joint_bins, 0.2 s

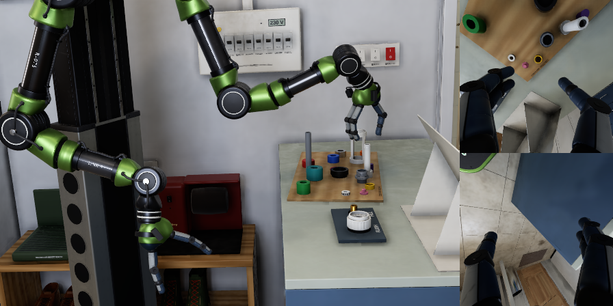R joints -25 -31 103 -17 -74 -21, 295 -145 834, 47 28 -83, 42 76 50, 126, tips 0 -75 146, 12 74 147, -12 74 147. L joints 27 13 102 -21 -80 -149, 517 482 1063, 0 -1 -100, 49 87 -1, 71, tips 0 45 145, 12 -43 147, -12 -43 147. Torso joints 796. Base. Camera 1228 -1220 1500, -56 79 -26, 82 57 -5

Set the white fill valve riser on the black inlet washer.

128 128 128 128 128 128 255 128 128 128 128 128 128 128 128 128 147 133 120 137 135 114 144 128 128 128 128 128 128 128 128 128 128 128 128 128
